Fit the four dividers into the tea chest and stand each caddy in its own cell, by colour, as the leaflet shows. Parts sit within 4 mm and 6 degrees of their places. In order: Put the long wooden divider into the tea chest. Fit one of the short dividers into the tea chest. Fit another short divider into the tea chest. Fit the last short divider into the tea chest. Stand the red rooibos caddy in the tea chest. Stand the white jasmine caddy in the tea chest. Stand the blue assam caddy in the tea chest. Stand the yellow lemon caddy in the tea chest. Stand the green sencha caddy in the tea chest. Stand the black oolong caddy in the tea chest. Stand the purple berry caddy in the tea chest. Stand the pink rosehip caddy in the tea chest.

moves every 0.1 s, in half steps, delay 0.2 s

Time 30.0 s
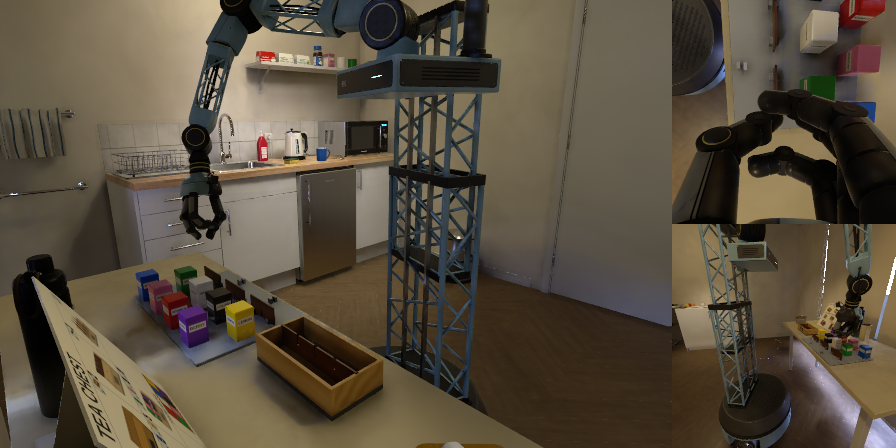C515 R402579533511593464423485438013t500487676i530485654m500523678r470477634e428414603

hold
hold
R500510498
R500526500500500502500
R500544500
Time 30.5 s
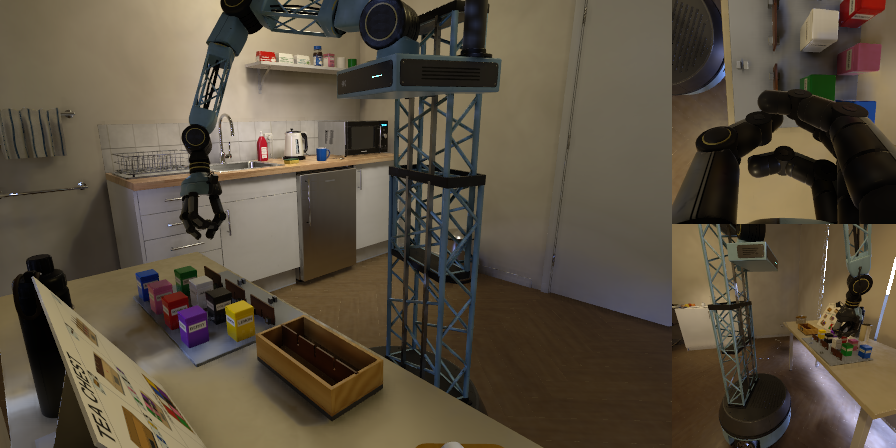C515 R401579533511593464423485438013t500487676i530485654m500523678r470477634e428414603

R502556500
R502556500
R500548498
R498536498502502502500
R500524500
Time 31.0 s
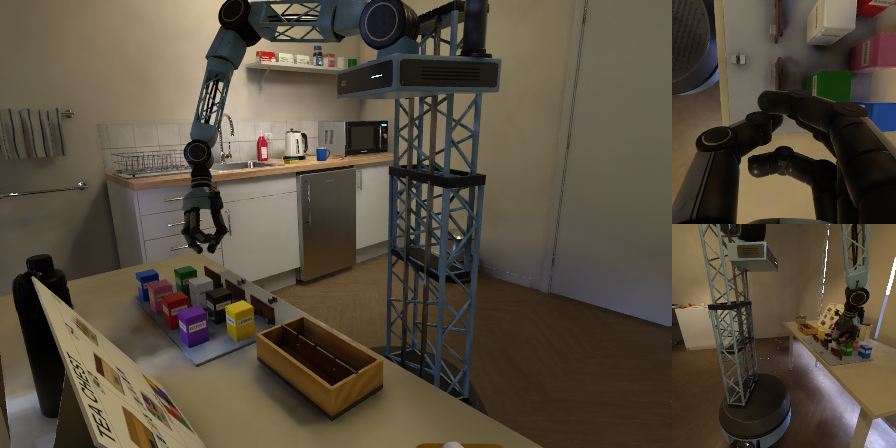C515 R401591533510593464423484438013t500487676i530485654m500523678r470477634e426424603

R502512500
R502504502500500500500
R500500500
hold
hold
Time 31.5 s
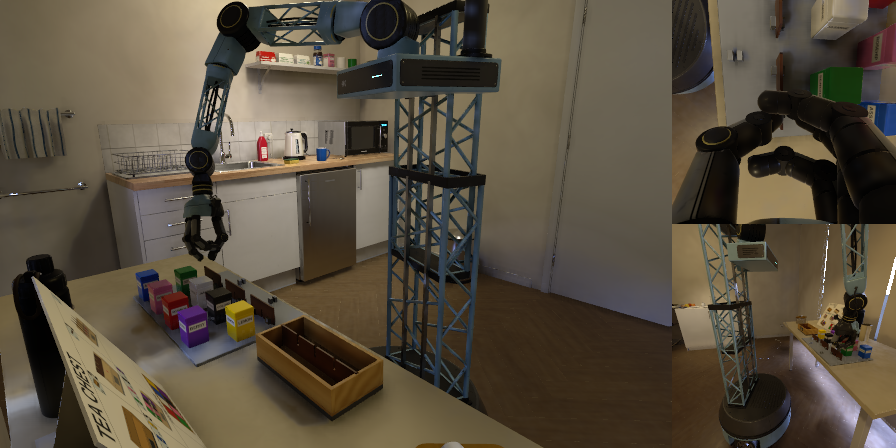C515 R401596533510593464423484439013t500487676i530485654m500523678r470477634e425428601

hold
R502514502
R502530500
R502544500500502500500
R502544500
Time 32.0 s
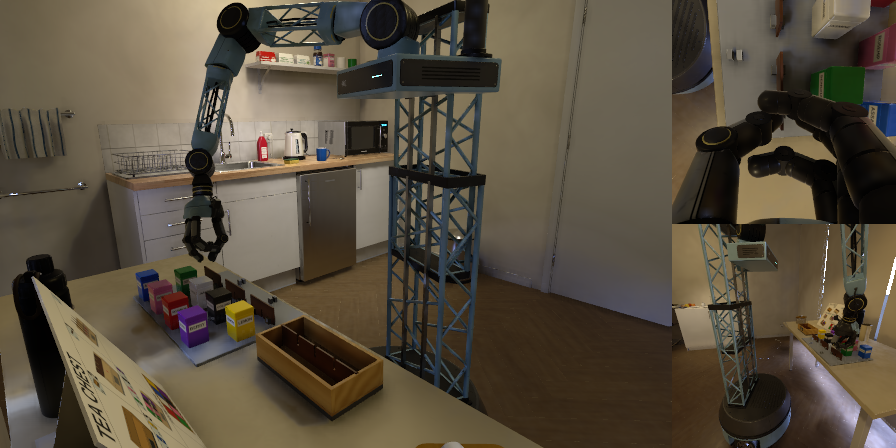C515 R402598533510593464423484439013t500487676i530485654m500523678r470477634e425429601

R502538500
R500528500500500500500
hold
R500504500
hold
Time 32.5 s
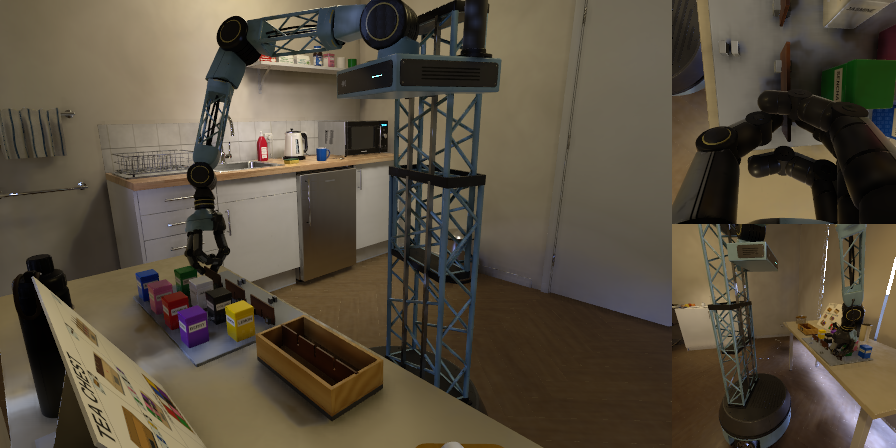C515 R402607533510593464422485439013t500487676i530485654m500523678r470477634e424439600

hold
Rt500507496m500494501
Rm500491499
Rm500490498
Rt500502499m500489497
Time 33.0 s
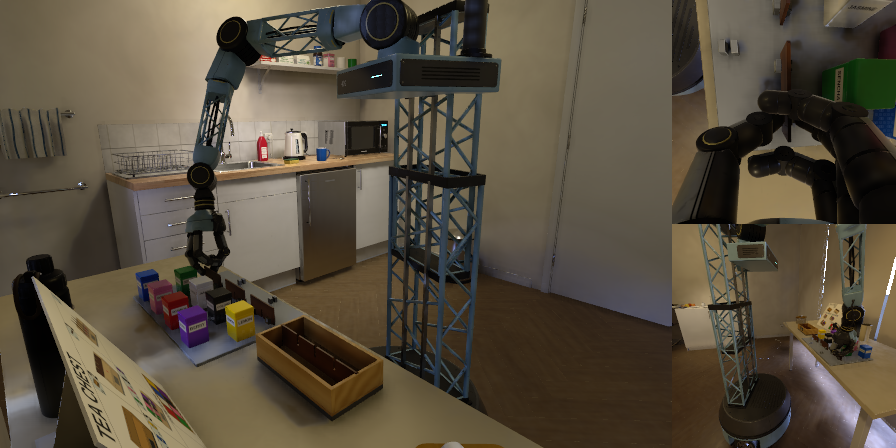C515 R402607533510593464422485439007t500490675i530485654m500520678r470477634e424439600

Rt500503499m500488496
Rt500504499m500488495
Rt500506498
Rt500508497
hold
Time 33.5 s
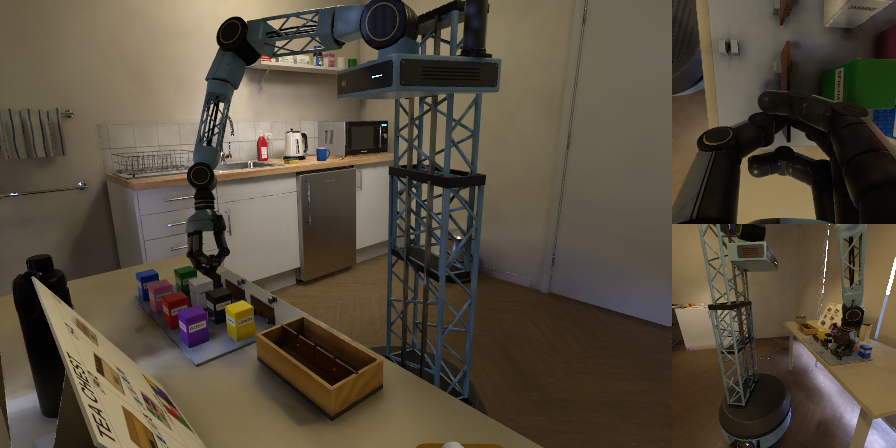C515 R402607533510593464422485439000t500491674i530485654m500514677r470477634e424439600

Rt500509496
hold
hold
R500484500
R500466500
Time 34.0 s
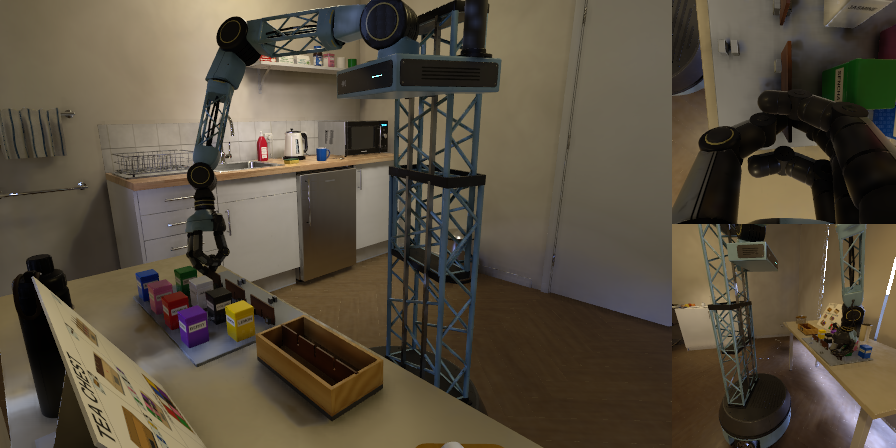C515 R402607533510593464422485439000t500493673i530485654m500515677r470477634e424439600

R500438498
R508420492500502500500
R522412476498510500500
R542422456498518498500
R558446436498526498500
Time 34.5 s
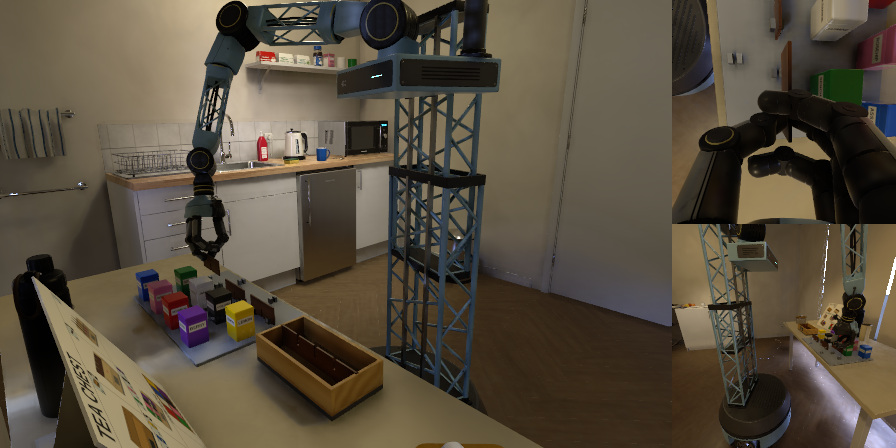C515 R403594532508593464421484441000t500493673i530485654m500515677r470477634e424428600

R568470424498534500500
R574490420498538500500
R574496420498538500500
R574500420498536500500
R574502420500536500500
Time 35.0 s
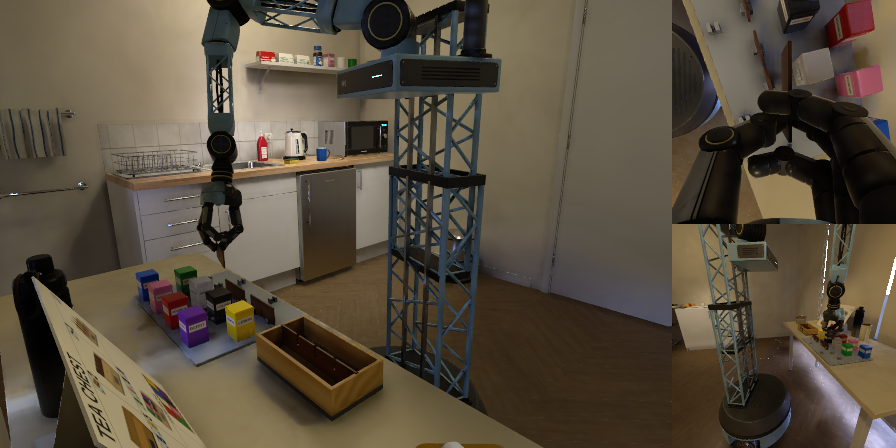C515 R419584514498592461408483465000t500493673i530485654m500515677r470477634e422412586

R576502420500536500500
R576500418498538500500
R574500420498538500500
R572500420498538500500
R574500418500536502500
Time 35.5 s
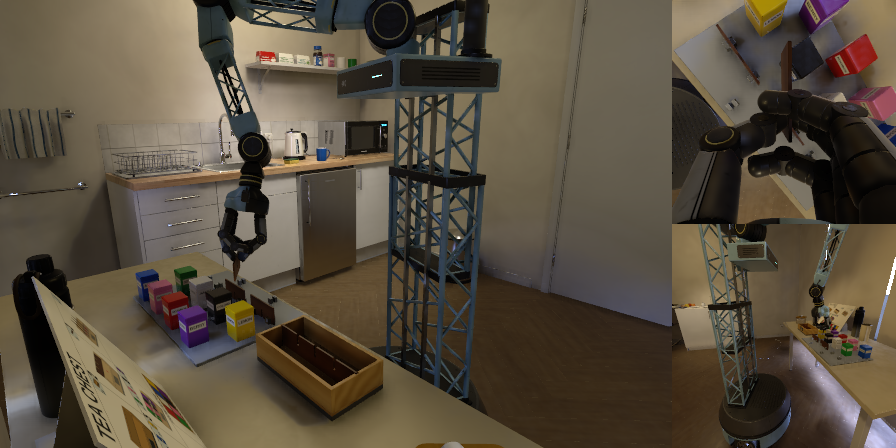C515 R438584493485592462401483498000t500493673i530485654m500515677r470477634e416416562

R576502418500536502500
R574502418498538502500
R574500418498538500500
R572500418498538500500
R574500416498536502500
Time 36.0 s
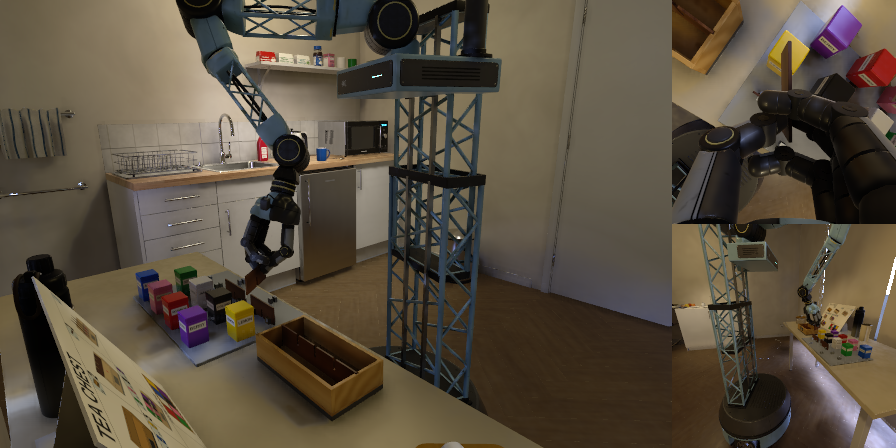C515 R457584473473591468406483531000t500493673i530485654m500515677r470477634e414430539

R574502418500536502500
R574500418500538502500
R574502416498538502500e536582406
R572502418498536502500e540582414
R564508426498532502500
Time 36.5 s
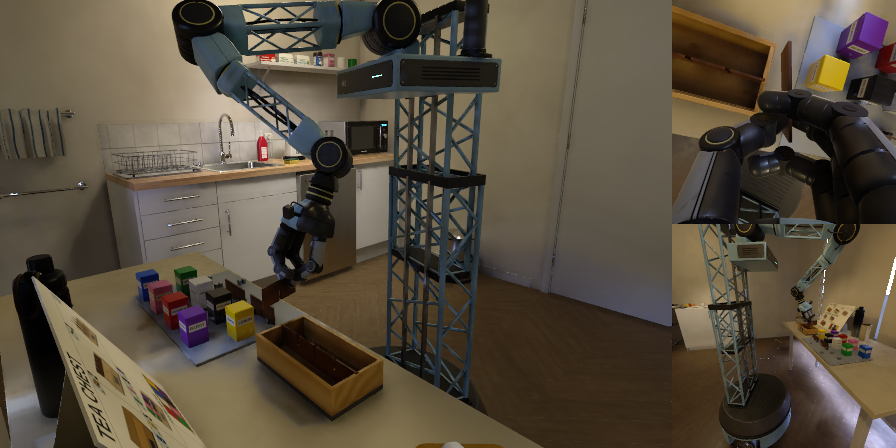C515 R476584452464591478422484561000t500493673i530485654m500515677r470477634e419449513

R554516438498528500500
R538524456498518500500
R520528476498508500500
R508520492
R502510498
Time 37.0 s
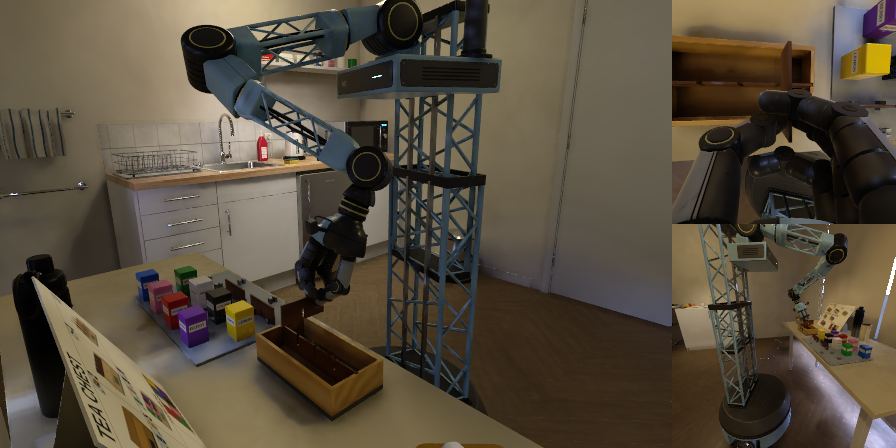C515 R490588436460591487439484578000t500493673i530485654m500515677r470477634e429467495

R500504500500500500500
R500502500
hold
hold
hold
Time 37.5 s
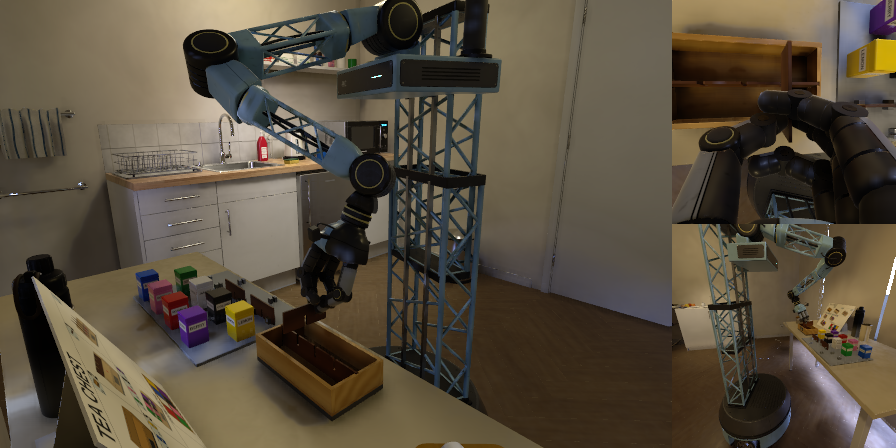C515 R490591435459590487439484578000t500493673i530485654m500515677r470477634e431469493

R498500498
R494502496498502502500
R492504494
R490504494
R490502494500500502500
R490504496
R492506496498500502500
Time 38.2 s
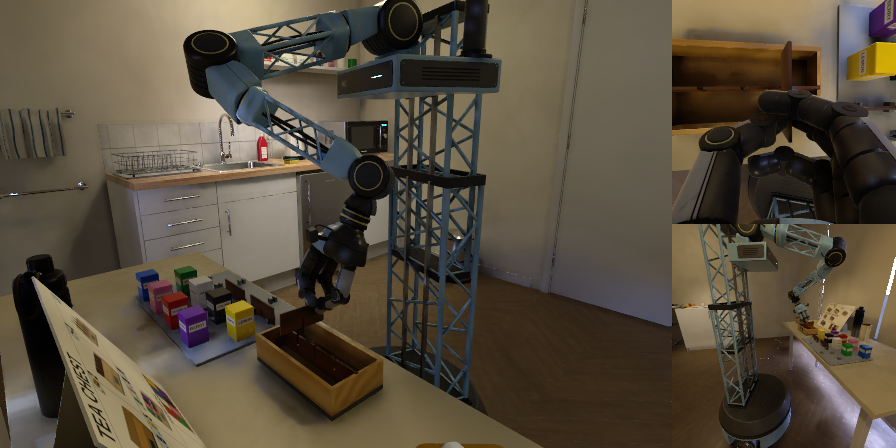C515 R489591434459590486440484579000t500493673i530485654m500515677r470477634e431470493

R492508494
R496508496500502502500
R498508498
R500508500500500500500
R500508502
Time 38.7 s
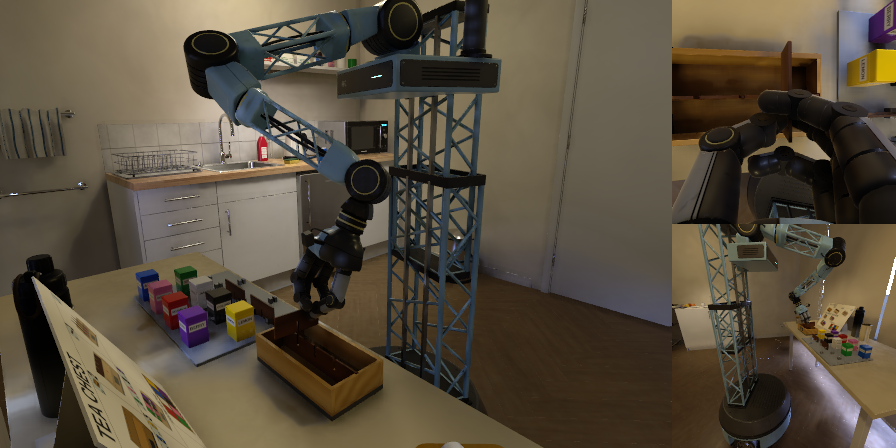C515 R487593433457589486441484579000t500493673i530485654m500515677r470477634e431470492

R502506504e500510506
R504504502
R502506502
R500508502
R500508500502500498500
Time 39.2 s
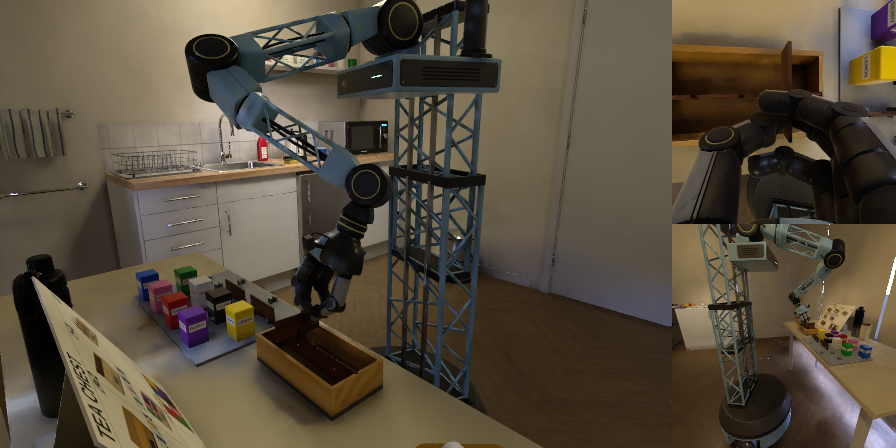C515 R487595433457589486441484579000t500493673i530485654m500515677r470477634e432472493

R500510498504500496500
R498510498504500496500
R498512500502500496500
R498510500
R498512500502500498500
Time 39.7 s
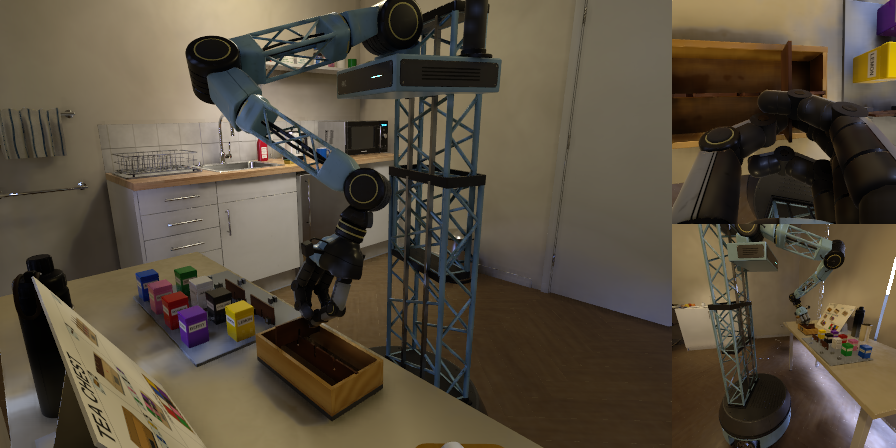C515 R487597433459590488441483579000t500493673i530485654m500515677r470477634e432473493

R498512498502500498500
R498512498502500498500
R498510500
R500510500
R500510500
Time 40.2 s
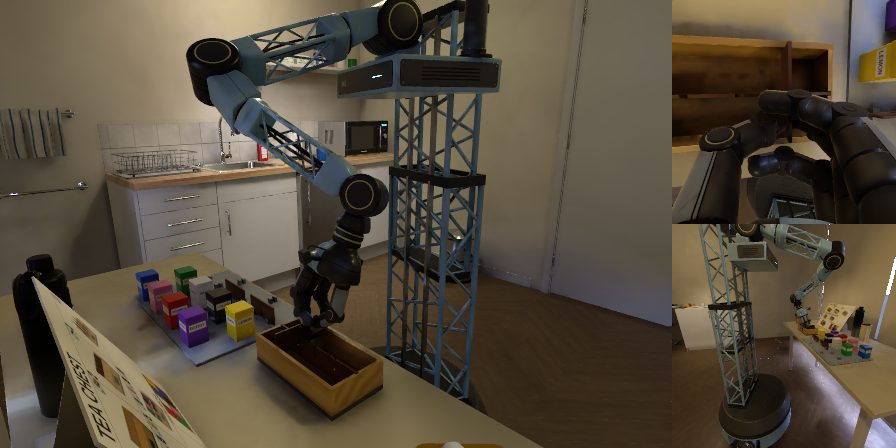C515 R486600433461591489440483578000t500493673i530485654m500515677r470477634e432474493

R500512500
R500512500
R500512500
R500512500
R500510500
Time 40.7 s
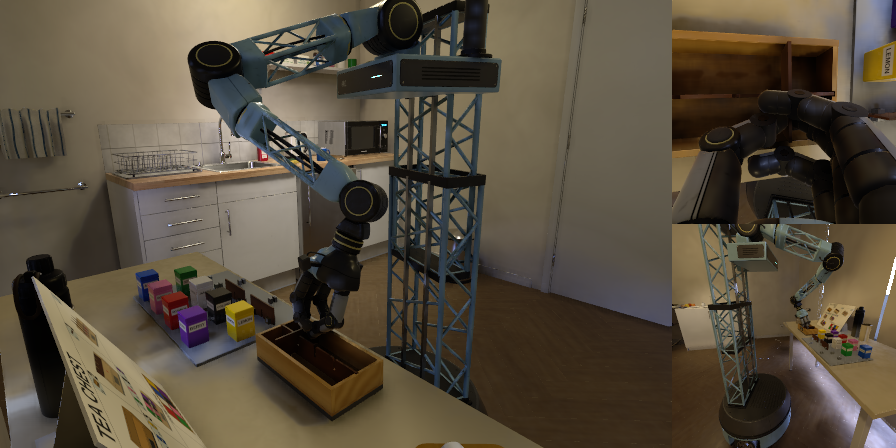C515 R486603433461591490440483578000t500493673i530485654m500515677r470477634e433476493

hold
hold
Rt500495502m500503499
Rt500492504m500506499
Rt500489505m500506499
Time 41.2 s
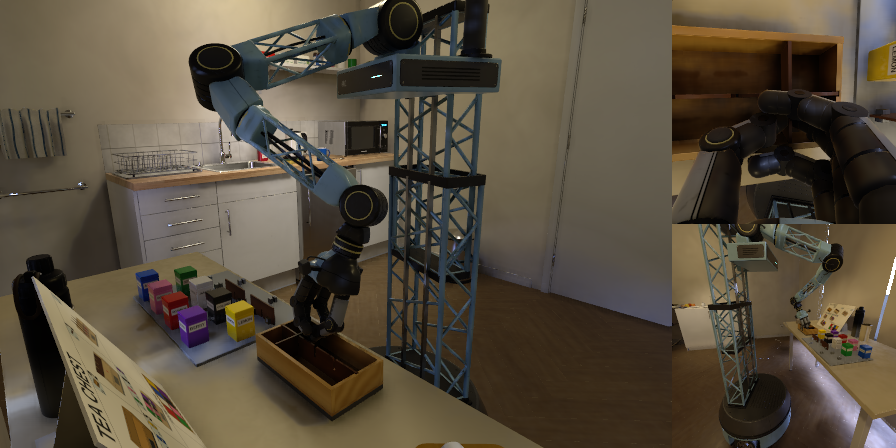C515 R486605433461591490440483578000t500493673i530485654m500515677r470477634e433477493

Rt500494503m500507500r500499501
Rt500501500
Rt500504498m500502501
Rt500504498m500500501r500500499
hold
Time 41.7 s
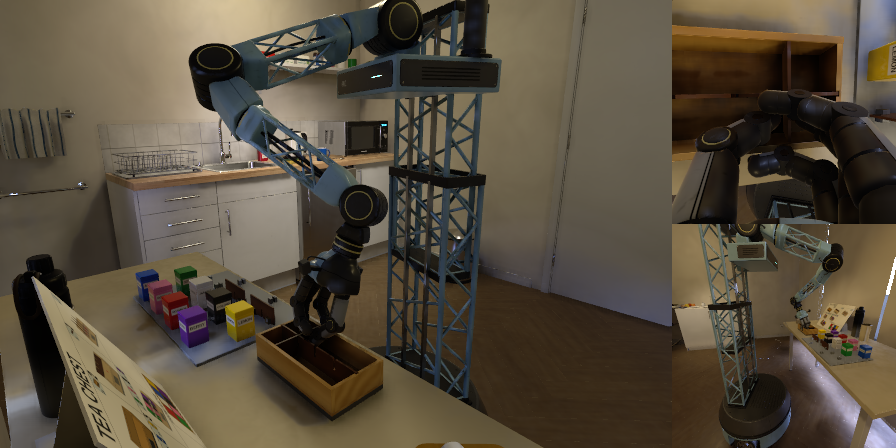C515 R486605433461591490440483578015t500485678i530485654m500524676r470476635e433477493

Rt500502499m500499500r500501498
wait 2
R500484500t500499500m500499500r500500501
R498464502500498500500e488480510
R490442514500492500500m500499501
R480434528500482500500
